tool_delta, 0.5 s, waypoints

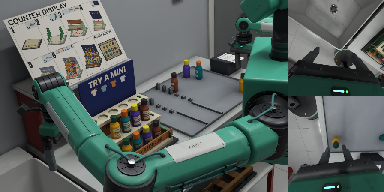R 385 806 1751, 0 100 -1, -81 0 59, 41. L -283 679 980, 0 100 0, 32 0 95, 110. Base. Camera 939, -4 46 89, 100 8 0

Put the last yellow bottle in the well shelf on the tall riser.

R501500543500499501500 L500500501 B500500500
